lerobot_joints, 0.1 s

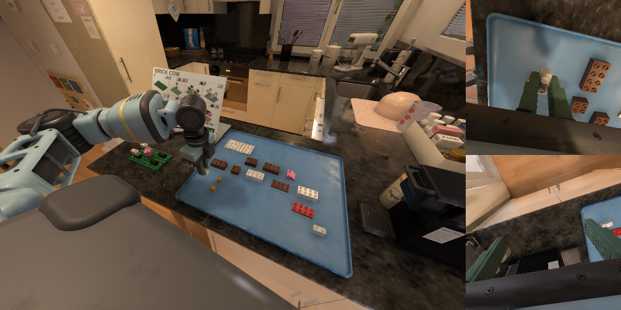R joints 4 118 45 135 128 -89 59, 289 -286 1168, 0 0 -100, 0 100 0, 110. L joints 96 64 -75 122 87 -96 -29, 405 302 994, 0 0 -100, 100 8 0, 14. Torso joints 464. Base. Head 30 43. Camera 149 41 1387, 64 36 -68, 49 -87 0
{"right_j1.pos": 4.1, "right_j2.pos": 117.8, "right_j3.pos": 44.7, "right_j4.pos": 134.7, "right_j5.pos": 127.7, "right_j6.pos": -88.7, "right_j7.pos": 58.8, "right_grip.pos": 100, "left_j1.pos": 96.2, "left_j2.pos": 64.5, "left_j3.pos": -74.7, "left_j4.pos": 121.5, "left_j5.pos": 87.3, "left_j6.pos": -95.7, "left_j7.pos": -29.4, "left_grip.pos": 13, "t1.pos": 463.6, "forward.pos": 0.0, "left.pos": 0.0, "turn_left.pos": 0.0, "pan.pos": 29.7, "tilt.pos": 43.0}

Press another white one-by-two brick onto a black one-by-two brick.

{"right_j1.pos": 4.1, "right_j2.pos": 117.8, "right_j3.pos": 44.7, "right_j4.pos": 134.7, "right_j5.pos": 127.7, "right_j6.pos": -88.7, "right_j7.pos": 58.8, "right_grip.pos": 100, "left_j1.pos": 94.9, "left_j2.pos": 71.7, "left_j3.pos": -73.2, "left_j4.pos": 117.5, "left_j5.pos": 87.5, "left_j6.pos": -94.9, "left_j7.pos": -40.5, "left_grip.pos": 7, "t1.pos": 463.5, "forward.pos": 0.0, "left.pos": 0.1, "turn_left.pos": 0.0, "pan.pos": 29.6, "tilt.pos": 43.0}
